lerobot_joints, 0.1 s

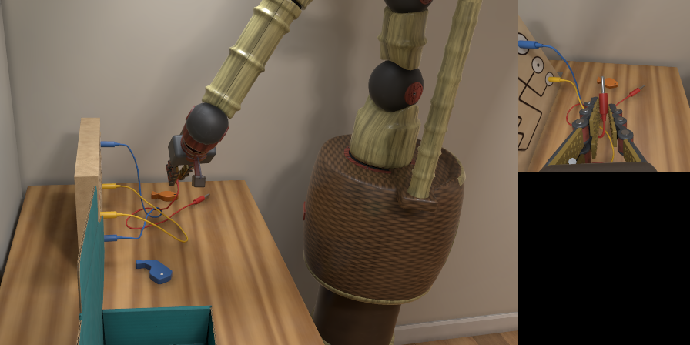R joints -35 6 57 85 -56 54 141, 528 126 153, 32 -59 -74, -89 -46 -1, 14. Torso joints 273. Camera 302 1241 734, 2 -90 -44, -99 -8 10
{"j1.pos": -35.2, "j2.pos": 6.4, "j3.pos": 56.6, "j4.pos": 85.2, "j5.pos": -55.7, "j6.pos": 53.8, "j7.pos": 141.1, "grip.pos": 10, "t1.pos": 272.9}

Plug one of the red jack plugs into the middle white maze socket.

{"j1.pos": -35.0, "j2.pos": 8.7, "j3.pos": 54.1, "j4.pos": 84.5, "j5.pos": -56.3, "j6.pos": 54.6, "j7.pos": 130.7, "grip.pos": 0, "t1.pos": 272.9}
